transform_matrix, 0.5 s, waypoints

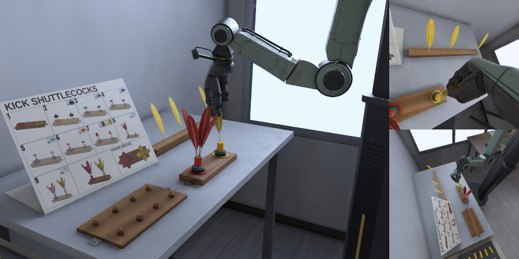R 378 243 1005, -33 5 -94, 90 -30 -33, 0, tips 21 47 148, 33 60 150, 11 62 150, -13 52 67. Base. Camera -632 945 1344, 81 -49 -31, -52 -85 1
matrix: 0.299 0.896 -0.328 0.378 0.952 -0.301 0.046 0.243 -0.058 -0.326 -0.944 1.005; gripper: 0.000; thumb: 0.021 0.047 0.148; index: 0.033 0.060 0.150; middle: 0.011 0.062 0.150; ring: -0.013 0.052 0.067
base: 0.000 0.000 0.000

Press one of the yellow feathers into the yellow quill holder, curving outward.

matrix: 0.301 0.895 -0.330 0.373 0.952 -0.303 0.045 0.245 -0.060 -0.327 -0.943 0.991; thumb: 0.023 0.078 0.135; index: 0.027 0.046 0.143; middle: 0.007 0.047 0.142
